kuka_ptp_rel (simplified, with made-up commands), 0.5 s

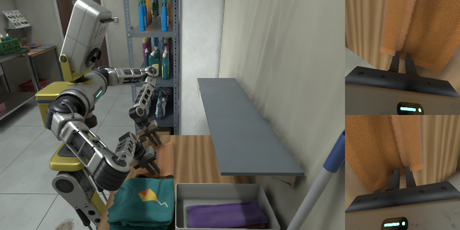R joints 69 42 -109 132 -156 76 10, 355 -102 856, 50 12 -86, 86 3 51, 16. L joints 85 38 -126 134 -154 74 27, 347 125 858, 50 -5 -86, -87 -4 -50, 16. Torso joints 443. Base. Camera 462 -931 1559, -3 89 -45, 100 3 -1

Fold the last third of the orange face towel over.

R: PTP_REL {A1 3.76, A2 0.37, A3 2.53, A4 0.68, A5 11.98, A6 -0.32, A7 -2.97}
R: GRIP(18.7)
L: PTP_REL {A1 3.97, A2 1.46, A3 2.46, A4 0.55, A5 11.49, A6 -3.38, A7 -4.65}
L: GRIP(22.3)
